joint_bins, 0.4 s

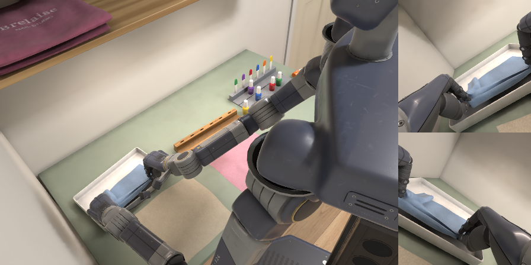R joints -9 39 -66 56 -24 -62 94, 582 65 32, 35 3 -94, 92 -17 34, 0, tips 14 38 124, 21 50 126, 3 47 125, -12 48 122, -28 50 109. L joints 60 39 -84 67 49 -20 -5, 615 249 32, 32 -15 -94, -93 16 -34, 0, tips 12 -41 122, 21 -49 125, 4 -52 126, -12 -48 122, -28 -50 109. Torso joints 617. Base. Camera 25 518 895, 41 -58 -70, -86 -51 -8

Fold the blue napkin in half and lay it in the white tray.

128 128 128 128 128 128 128 64 126 102 137 129 149 132 128 145 131 128 138 127 128 137 128 128 128 128 128 128 128 128 66 126 153 136 129 105 132 127 112 130 128 118 128 128 118 128 128 128 128 128
